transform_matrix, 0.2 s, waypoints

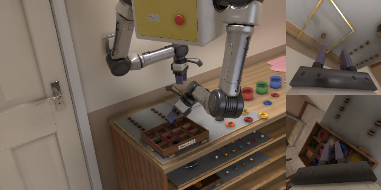R 58 122 88, -46 54 -71, 88 39 -27, 13. L 329 234 150, 0 0 -100, -98 -21 0, 40. Base. Camera -1022 -697 864, 67 60 -43, 63 -77 -11
right matrix: -0.133 0.878 -0.460 0.058 0.744 0.395 0.539 0.122 0.655 -0.271 -0.706 0.088; gripper: 0.013
left matrix: 0.213 -0.977 -0.003 0.329 -0.977 -0.213 0.000 0.234 -0.001 0.003 -1.000 0.150; gripper: 0.040
base: 0.000 0.000 0.000

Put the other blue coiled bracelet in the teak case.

right matrix: -0.133 0.872 -0.471 0.057 0.743 0.403 0.535 0.123 0.656 -0.278 -0.701 0.067; gripper: 0.007
